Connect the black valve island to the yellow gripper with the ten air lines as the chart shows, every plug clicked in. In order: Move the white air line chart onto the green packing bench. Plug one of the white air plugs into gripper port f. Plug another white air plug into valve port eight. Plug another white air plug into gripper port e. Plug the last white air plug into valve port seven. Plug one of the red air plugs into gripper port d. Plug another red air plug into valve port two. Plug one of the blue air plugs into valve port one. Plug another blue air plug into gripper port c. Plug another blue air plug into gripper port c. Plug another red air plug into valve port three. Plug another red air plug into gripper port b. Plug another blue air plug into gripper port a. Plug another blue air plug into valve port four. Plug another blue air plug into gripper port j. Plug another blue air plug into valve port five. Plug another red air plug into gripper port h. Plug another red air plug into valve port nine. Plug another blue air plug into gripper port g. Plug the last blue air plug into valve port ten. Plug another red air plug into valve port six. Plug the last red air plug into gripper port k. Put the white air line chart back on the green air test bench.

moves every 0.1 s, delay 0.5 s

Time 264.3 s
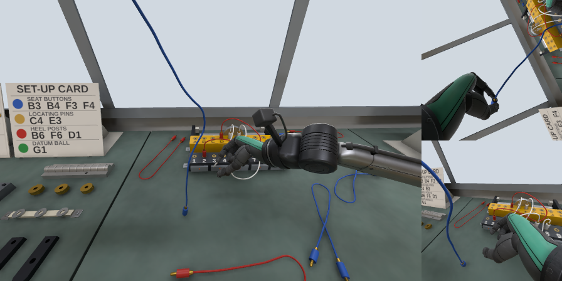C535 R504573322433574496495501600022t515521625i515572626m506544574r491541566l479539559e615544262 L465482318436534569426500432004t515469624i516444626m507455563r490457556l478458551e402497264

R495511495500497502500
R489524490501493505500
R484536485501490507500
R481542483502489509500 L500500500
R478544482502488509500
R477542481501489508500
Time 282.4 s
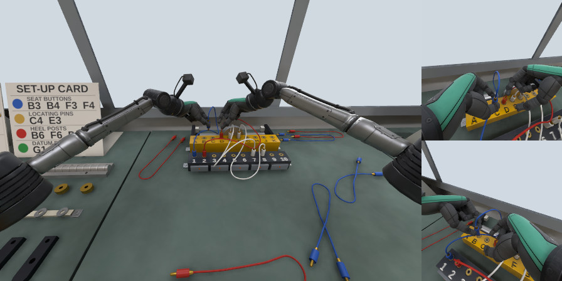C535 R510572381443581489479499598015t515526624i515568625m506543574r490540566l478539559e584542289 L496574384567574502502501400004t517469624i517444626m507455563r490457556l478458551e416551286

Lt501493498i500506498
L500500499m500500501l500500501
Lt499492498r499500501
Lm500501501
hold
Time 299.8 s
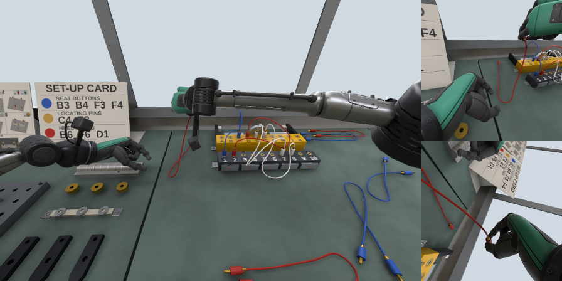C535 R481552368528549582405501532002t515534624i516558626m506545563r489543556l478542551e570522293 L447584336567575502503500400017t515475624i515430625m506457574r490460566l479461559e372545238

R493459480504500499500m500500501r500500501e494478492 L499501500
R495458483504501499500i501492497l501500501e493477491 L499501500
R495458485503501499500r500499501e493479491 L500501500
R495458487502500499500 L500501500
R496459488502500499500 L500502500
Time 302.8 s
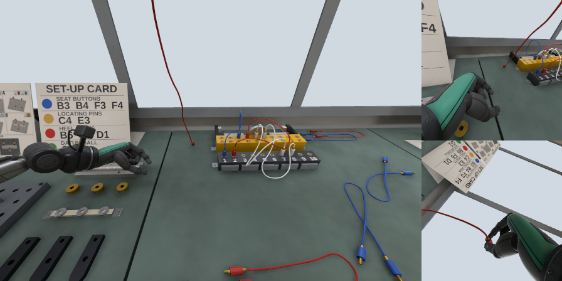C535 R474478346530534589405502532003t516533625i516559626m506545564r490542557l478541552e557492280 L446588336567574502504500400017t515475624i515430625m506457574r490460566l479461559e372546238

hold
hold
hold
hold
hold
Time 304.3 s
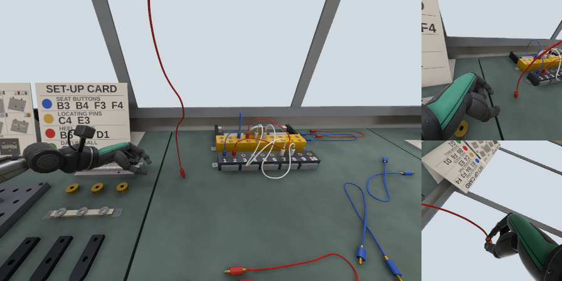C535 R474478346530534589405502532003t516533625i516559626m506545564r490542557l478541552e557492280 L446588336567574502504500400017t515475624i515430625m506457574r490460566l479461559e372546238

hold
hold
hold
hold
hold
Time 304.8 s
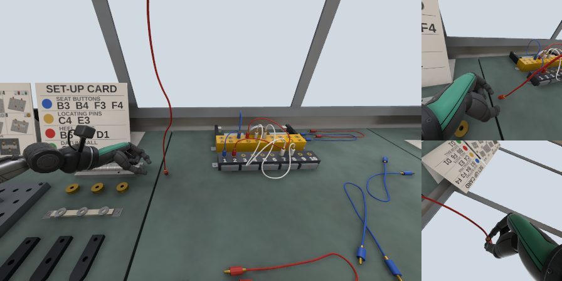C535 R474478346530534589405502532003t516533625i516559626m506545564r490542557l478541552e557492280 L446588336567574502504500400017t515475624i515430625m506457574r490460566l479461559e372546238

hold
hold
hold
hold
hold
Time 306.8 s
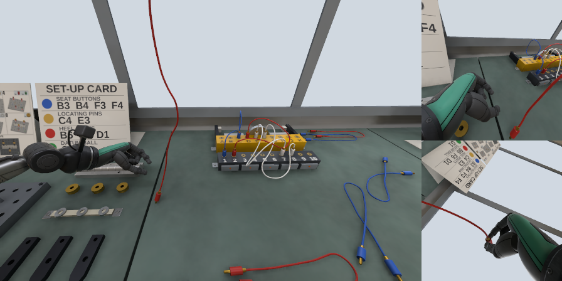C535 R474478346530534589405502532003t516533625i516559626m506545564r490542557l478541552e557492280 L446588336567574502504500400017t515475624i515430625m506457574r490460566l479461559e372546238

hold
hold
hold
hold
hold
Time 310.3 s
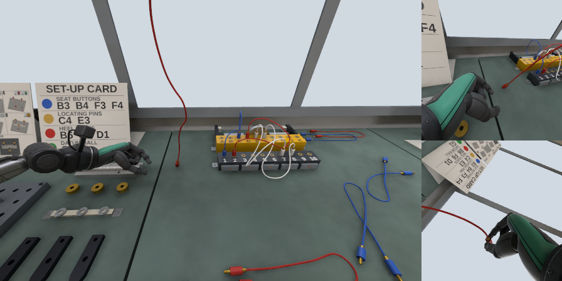C535 R473480346530534589405502532003t516533625i516559626m506545564r490542557l478541552e558492280 L446588336567574502504500400017t515475624i515430625m506457574r490460566l479461559e372546238

hold
hold
hold
hold
hold
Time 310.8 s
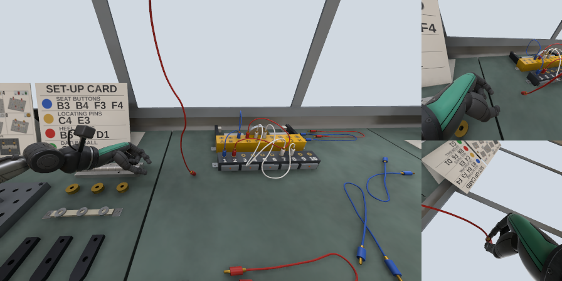C535 R473480346530534589405502532003t516533625i516558626m506545564r490542557l478541552e558492280 L446588336567574502504500400017t515475624i515430625m506457574r490460566l479461559e372546238

hold
hold
hold
hold
hold
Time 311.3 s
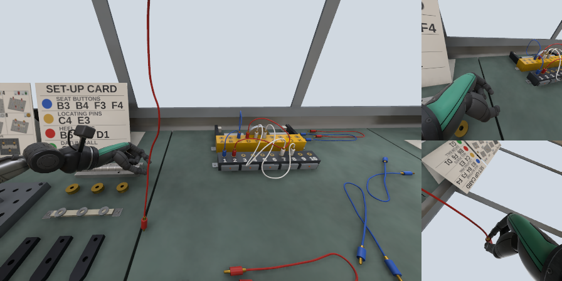C535 R473480346530534589405502532003t516533625i516558626m506545564r490542557l478541552e558492280 L446588336567574502504500400017t515475624i515430625m506457574r490460566l479461559e372546238

hold
hold
hold
hold
hold
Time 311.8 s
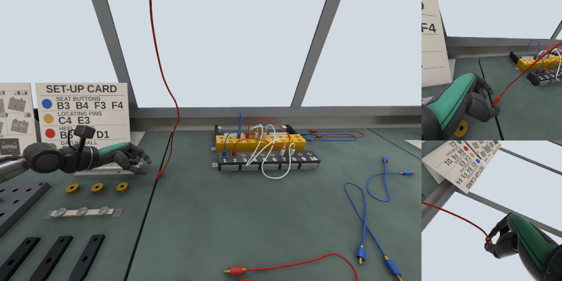C535 R473480346530534589405502532003t516533625i516559626m506545564r490542557l478541552e558492280 L446588336567574502504500400017t515475624i515430625m506457574r490460566l479461559e372546238

hold
hold
hold
hold
Rt500509497i501493498m500499500
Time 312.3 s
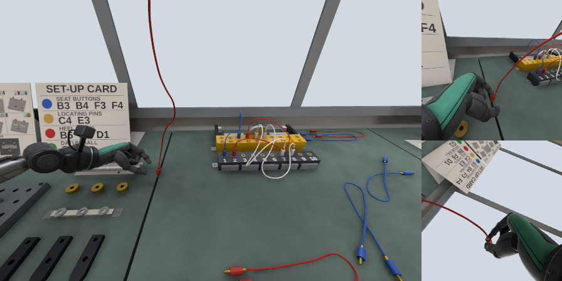C535 R473480346530534589405502532003t516533625i516559626m506545564r490542557l478541552e558492280 L446588336567574502504500400017t515475624i515430625m506457574r490460566l479461559e372546238

hold
hold
hold
hold
hold
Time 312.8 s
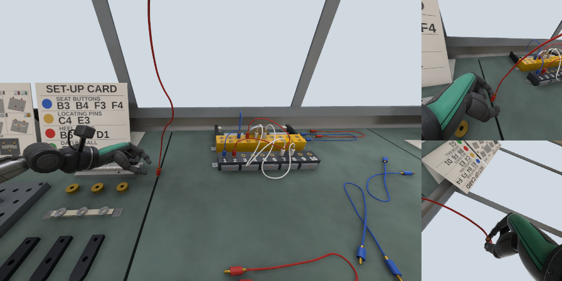C535 R473480346530534589405502532003t516533625i516559626m506545564r490542557l478541552e558492280 L446588336567574502504500400017t515475624i515430625m506457574r490460566l479461559e372546238

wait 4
L490501502499500501500t500503500i500498500
L481504506499500503500
L485511512497500507500
L495520518495499512500
L503523520494499515500
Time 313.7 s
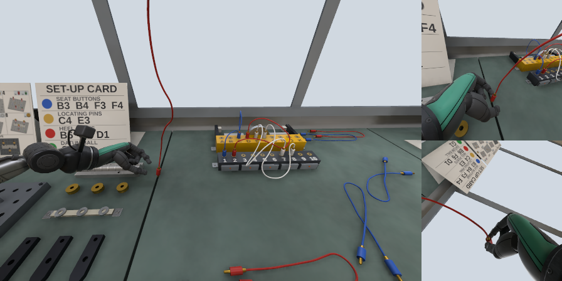C535 R473480346530534589405502532003t515534624i516559626m506544564r490542557l478541552e558492280 L446588336567574502504500400017t515475624i515430625m506457574r490460566l479461559e372546238

L508522518494499515500
L516515511496499510500e511503524
L522508503
L521504498
L518503497500500501500
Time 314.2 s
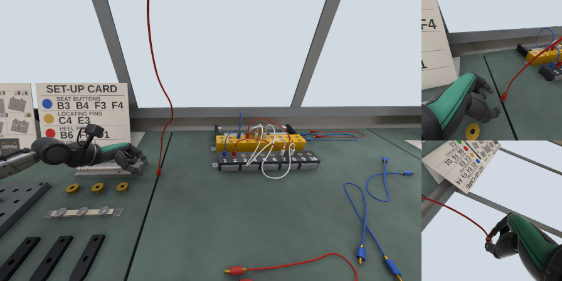C535 R473480346531534589405502532003t515534624i516559626m506544564r490542557l478541552e558492280 L441595342557582498505494400021t515478624i515428625m506457574r490460566l479461559e373548242

L511501499
L504499500
hold
hold
hold
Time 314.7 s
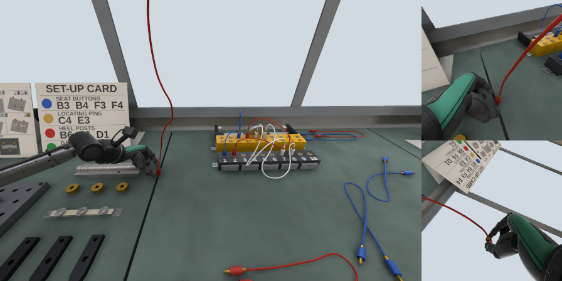C535 R473480346531534589405502532003t515534624i516559626m506544564r490542557l478541552e558492280 L450601345547588494506490401021t515478624i515428625m506457574r490460566l479461559e379551254

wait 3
Lt500496500i500502500
L500499501t500494500i500504500
Li500504500
L500499501t500495500i500504500
Lt500496500i500504500
Lt500496500i500504500
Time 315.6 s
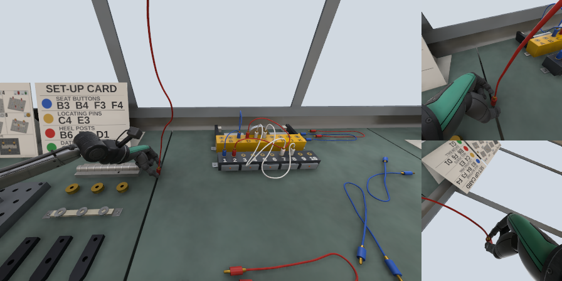C535 R473480346530534589405502532003t515534624i516559626m506544564r490542557l478541552e558492280 L451601345547588494506490401020t515478624i515428625m506457574r490460566l479461559e379551255

Lt500496500i500504500
Lt500496500i500505500
Lt500496500i500505500
Lt500496500i500505500
Lt500499500i500505500
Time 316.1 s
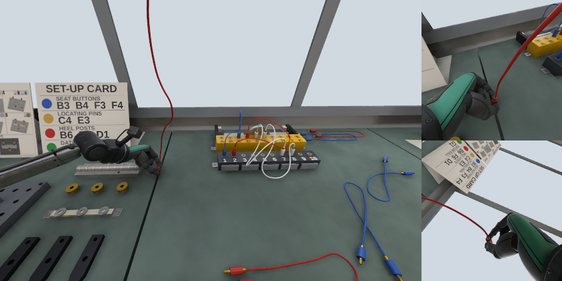C535 R473480346530534589405502532003t515534624i516559626m506544564r490542557l478541552e558492280 L451601346547588494506490401009t515470624i515434625m506457574r490460566l479461559e380551255

Lt501495498i501505498m500500499
Lt501488496i502510496m500500497r500500497l501499498
Lt502483494i503514495
Lm500500497r500500497l501500497
Li502514495m500500497r500500497l501500498
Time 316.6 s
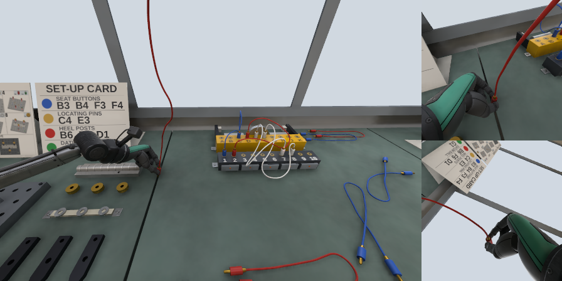C535 R473480346530534589405502532003t515534624i516559626m506544564r490542557l478541552e558492280 L451601346547588494506490401003t515466625i515439626m506457574r490460566l479461559e380551255

Lm500500497l500500498
Lm500500497r500500497l500500498
hold
Lm500500497r500499497l500499498
hold
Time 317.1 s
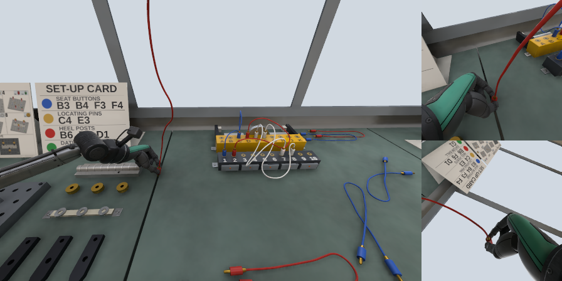C535 R473480346530534589405502532003t515534624i516559626m506544564r490542557l478541552e558492280 L451601346547588494506490401001t515465624i517440625m506456570r490460562l479461556e380551255

Lm500500497r500499498l500499498
R502504501498501502500 L501494500501501500500
R505511503495503504500 L502486501501501499500m500499498r500499498l500499498
R511524506490507507500e506505503 L502472503501500498500
R517537510486510511500 L503458505501500498500
R521546513482512514500 L505447506501500498500t503485495m500499499r499499499
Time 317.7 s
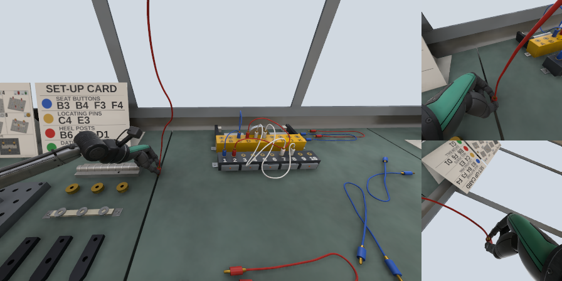C535 R473480346530534589405502532003t515534624i516559626m506544564r490542557l478541552e558492280 L451601346547588494506490401001t515465624i516441625m506456566r490459558l478460553e380551255

R523551515479514516500t502508498i501492498 L508443507501500497500e504483510
R524554515478514516500 L513444510501500497500
R524554515479514516500e517524510 L520448513501500496500
R525554515479515517500e517524509 L530455517501500496500
R525554516479515517500e516527509 L538461520502501496500
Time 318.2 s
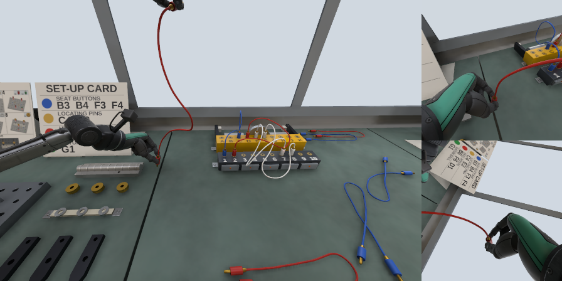C535 R480496349535556575411495545003t515534624i516559626m506544564r490542557l478541552e562497284 L452584348549587496505492400002t515465624i516441625m506455563r490458556l478459551e380547256

R526554516479514517500e518529508 L544466523502501496500
R527554517479514517500e519531505 L546473524502500496500
R533543519481514518500 L548479527502500496500
R539532521483514520500 L549487529502500497500
R546518524486515522500t500509497i501491497 L551494530502499497500
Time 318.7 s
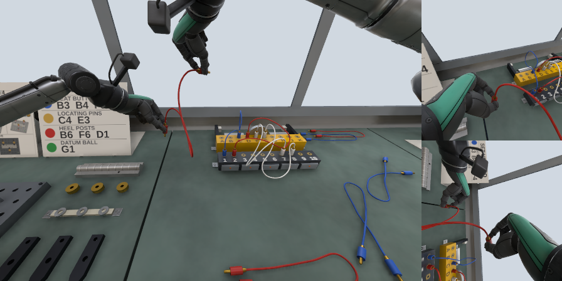C535 R492523355529586541427492568003t516534624i516559626m506544564r490542557l478541552e569508288 L463560355554584498505494400002t515465624i516441625m506454563r490457556l478459551e385541265

R552508527488515523500i501492497 L552498531503499496500
R555503528489515524500e522515492 L549505530503500496500
R555503528490516525500i501492498e520514491 L545513528502500497500
R551508525492516525500e518518492 L537526523502499497500
R545516521493515525500e518522489 L529539519502499497500
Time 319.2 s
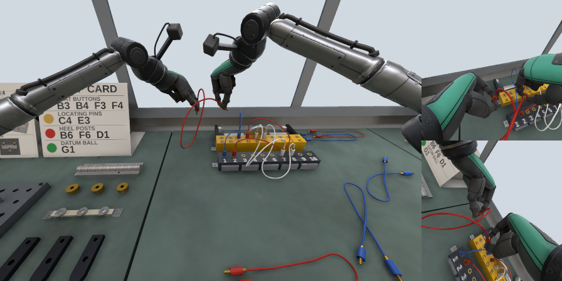C535 R510547365497600500452498588003t516534624i516559626m506544564r490542557l478541552e583526289 L491548371560580499503496400002t515465624i516441625m506454563r490457556l478459551e410536285

R536527516495514523500 L520549514502499497500
R528535513497513521500 L515553511502499498500
R518537508498510515500i502490497 L509550508502499498500e511521499
R510536504499506509500t501507498 L505542504e506518498
R503528501500503504500t501508498 L501531501e503514499
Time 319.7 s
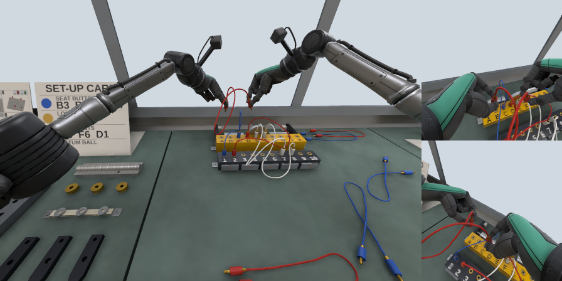C535 R536551379451587490479500598002t515535624i515560626m506544564r490542557l478541552e593536284 L514557384565576501503499400002t515465624i516441625m506454563r490457556l478459551e434539292

R501520500500501501500i501491497 L500521500500500500500
R500510499t501508498i501489496 L500510500
Rt501507498i501490497 Lt501484495i502515495r500499500
hold
L499500500
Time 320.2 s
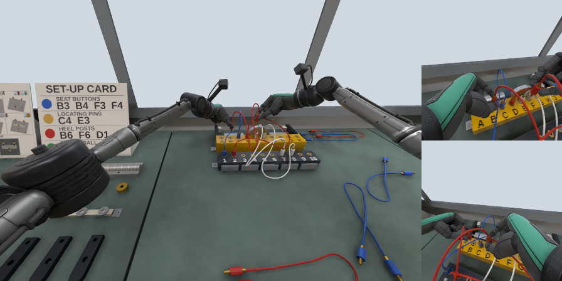C535 R544567383431572496495500600002t515534624i516559626m506544564r490542557l478541552e598547280 L519579388567575503503501400002t515465624i516441625m506454563r490457556l478459551e439548291

R499500500
hold
hold
L499501500504500500500
L498503500508500499500
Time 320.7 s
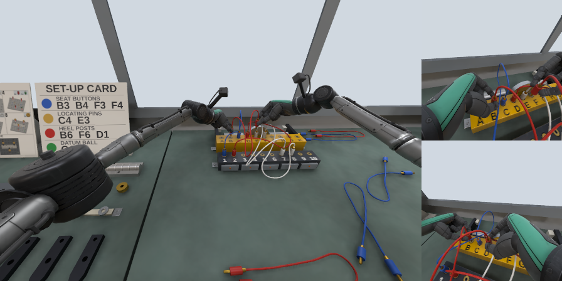C535 R544571383431572496495500600003t515533624i516558626m506544564r490542557l478541552e599549279 L519584388566575503503501400002t515465624i516440626m506454563r490457556l478459551e440550291

L498506500506500499500
L499506500503500499500
L500505500501500500500
L500504499
L500504499
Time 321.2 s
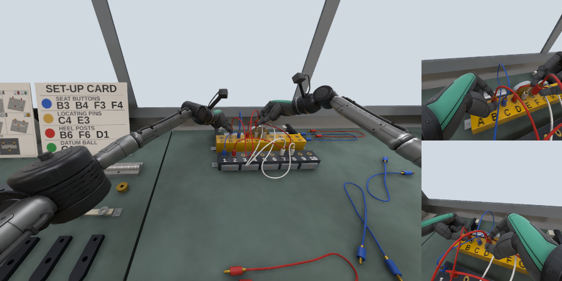C535 R544571383431572496495500600003t515533624i516558626m506544564r490542557l478541552e599549279 L518584388567574507503506400002t514465624i516440626m506455563r490457556l478459551e438552291

hold
hold
hold
L500501500
L500499500
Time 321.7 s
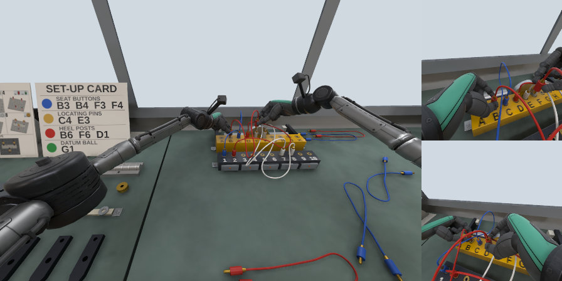C535 R544571383431572496495500600003t515533624i516558626m506544564r490542557l478541552e599549280 L518586388567574509503509400002t515465624i516440626m506454563r490457556l478459551e437553291

L500498500
L501496500
hold
hold
hold
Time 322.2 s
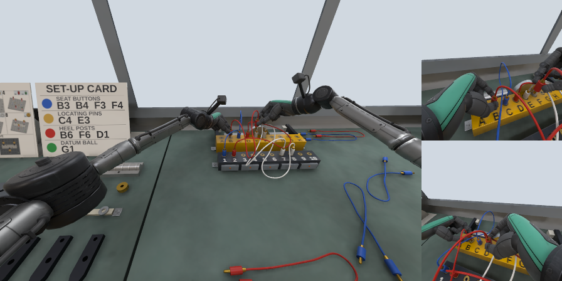C535 R544571383431572496495500600003t515533624i516558626m506544564r490542557l478541552e599549279 L518586388567574509503509400002t515465624i516440626m506455563r490457556l478459551e437553291

hold
L499501500498500499500
L499502500497500498500
L499504500
L500504499
hold
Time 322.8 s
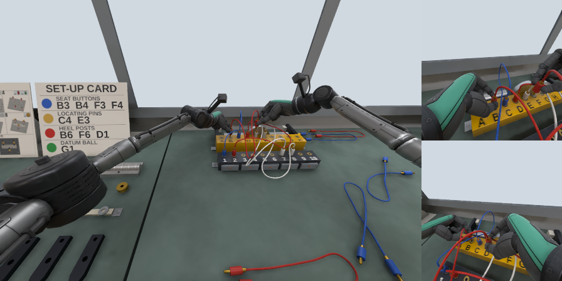C535 R544571383431572496495500600003t515533624i516558626m506544564r490542557l478541552e599549279 L518585388567574509503509400002t514465624i516440626m506455563r490457556l478459551e437553291

L499501500
hold
hold
hold
L500504500t502480492i503519492
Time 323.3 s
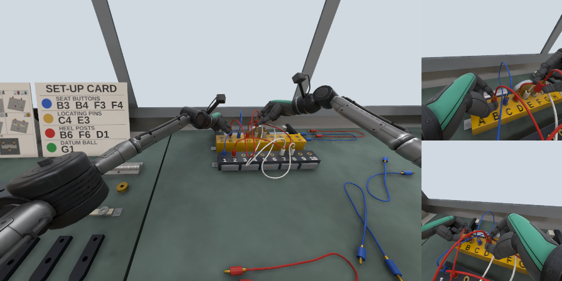C535 R544571383431572496495500600003t515533624i516558626m506544564r490542557l478541552e599549279 L518587388568573507503506400002t515465624i516440626m506455563r490457556l478459551e438554290

L499508501t504470486i506530485m500501501r500500501
L499512501t505465483i507534482m500501500
L499514500r500501500
L499514500t503465483r500500499
L498514500499500501500i507534482
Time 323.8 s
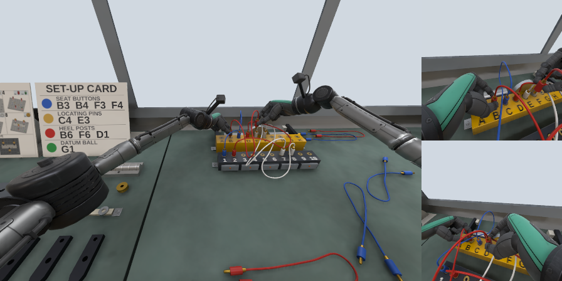C535 R544571383431572496495500600003t515533624i516558626m506544564r490542557l478541552e599549279 L518587388568573507503506400002t515465624i516440626m506455563r490457556l478459551e438554290

L499514500
L499513499
L498512500
L498509501
L498509502
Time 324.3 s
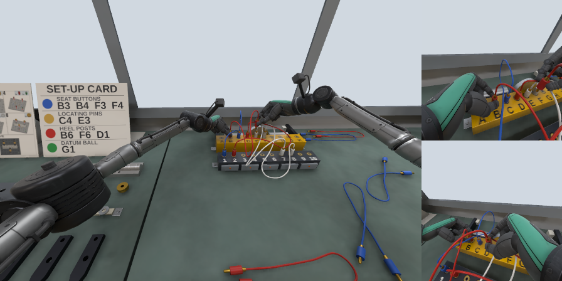C535 R544571384431572496495500600003t515533624i516558626m506544564r490542557l478541552e599549280 L518589389569572507503507400000t518464624i516441625m507455563r490457556l478459551e438556291

L499509502
L500509501
hold
L500505500
L500502500
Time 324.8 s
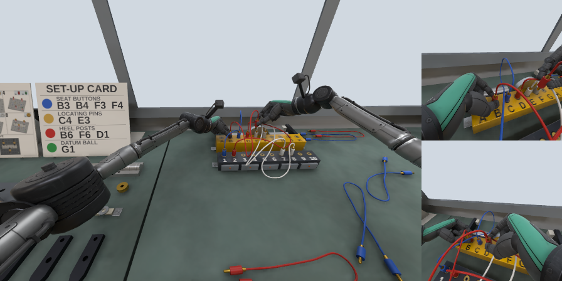C535 R544571384431572496495500600003t515533624i516558626m506544564r490542557l478541552e599549280 L518590389569572507503507400000t518464624i516441625m507456563r490457556l478459551e438556290

L500502501
hold
L499502500
hold
Lt503465482m500499500
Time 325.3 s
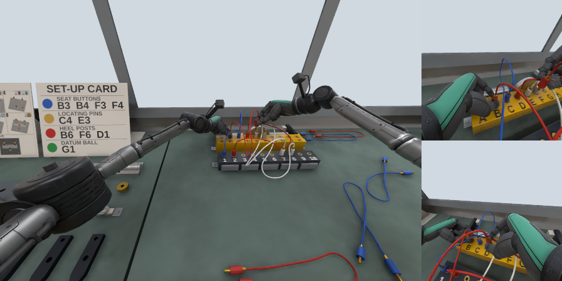C535 R544571383431572496495500600003t515533624i516558626m506544564r490542557l478541552e599549280 L518590389569572507503507400000t518464624i516441625m507456563r490457556l478459551e438556290

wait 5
Lt502471487i505528487
Lt501488496i502511496
Lt500501500i500499500
Lt500501500
Lt499502500i499499500
Lt499502500i499498500
Lt499505500i499495500m500500501r500500501l500500501
Lt498508500i500493500m500502504r500502504l500501503
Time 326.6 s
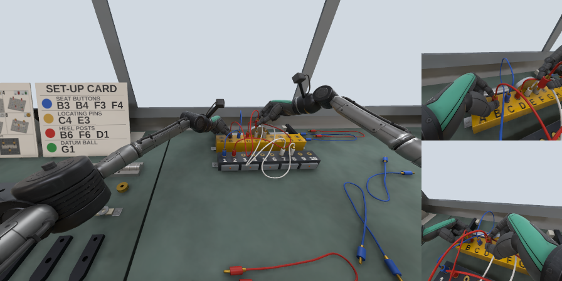C535 R544571383431572496495500600003t515533624i516558626m506544564r490542557l478541552e599549279 L518590388568573507503506400003t518465625i516440626m507455563r490457556l478459551e438556290

Lt498506500i500496500m500503506r500501503
Lm500500505r500502506l501502506
Lt499500500m500500503r500500504l501500504
Lm500500502r500500504
Lm500500502r500500502l500500502
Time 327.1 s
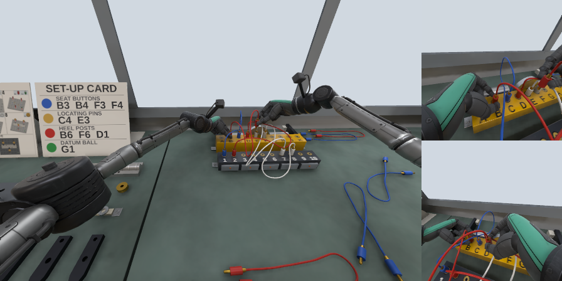C535 R544571383431572496495500600003t515533624i516558626m506544564r490542557l478541552e599549279 L518591388568573506503506400011t517471625i515435626m507455564r490458557l478459552e438556290

R497500495 L500497500t499500500m500500502r500500502
R493500489500500501500 L499493500m500500502
R487500480 L496484499m499500502r500501501l501500501e493491501
R482500472 L492476497m499500502r500501501e486487501
R478504466499499501500 L487469488m500500502
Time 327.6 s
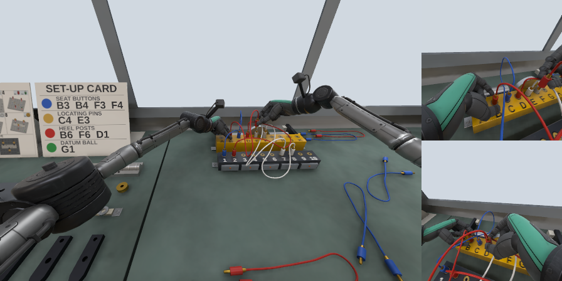C535 R544571383431572496495500600003t515533624i516558626m506544564r490542557l478541552e599549279 L518591388568573506503506400014t516474625i515433626m507457570r490459564l478460558e438556290

R477509466t501509498 L484467478499500500500
R481515472t501511497i502489496 L483473465498500499500
R486521479t501509498i502490497m500501499r500501499l500500499 L484481454497500499500
R492524488i501491497 L485490449497501500500e455498484
R497523495e501504497 L487495451497501500500e461498483
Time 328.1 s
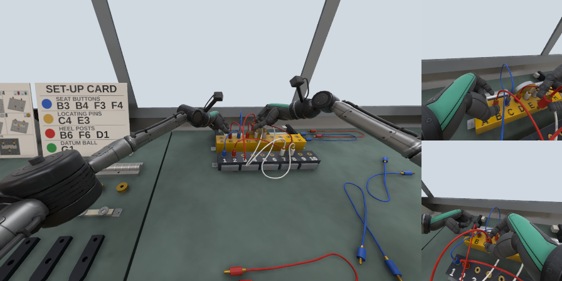C535 R537572372430571496495501600003t515533624i516558626m506544564r490542557l478541552e606550272 L515581387568573507503506400014t515474625i515433626m506457573r490460566l479460559e432551290

R499519498i501491497m500500501l500500501 L490499461497501499500
R500512499t501510497r500499500 L494500473
R500507500t501509497 L497501486
Rl501500500
R500501500t501509498
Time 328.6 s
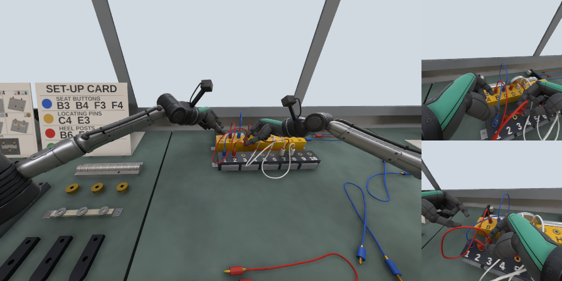C535 R530582362430571495495501600004t514533625i516558626m506545563r490543557l478541551e610552267 L507572366569573505504503400014t515474625i515433626m507457574r490460566l479460559e413549285

L500500500499500500500
hold
hold
R500502500
R500504500500500499500
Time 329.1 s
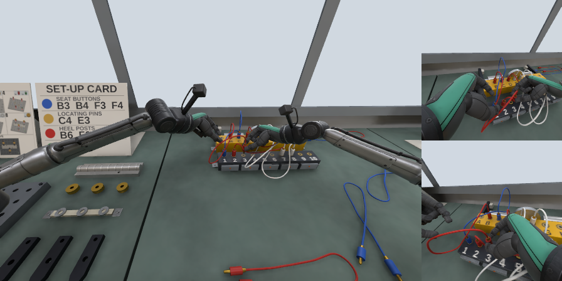C535 R530587362430571495494501600003t515533624i516558626m506545564r490542557l478541552e610553267 L505573356569572503503501400014t515474625i515433626m507457574r490460566l479460559e404550280

R500505500
R500505500
R500506500
R500505500
hold
